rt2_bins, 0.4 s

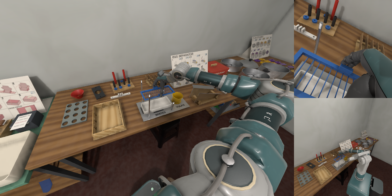R 496 -405 186, 6 25 -97, 97 -25 0, 86, tips 15 -5 125, 24 97 126, 6 97 126, -10 43 56, -22 42 51. Base. Head -35 45. Camera 118 -53 625, 58 -40 -71, -57 -82 0

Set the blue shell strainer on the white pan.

0 129 127 82 128 128 127 65 128 128 128 128 128 128 128 128 128 128 128 128 128 128 128 128 128 128 128 128
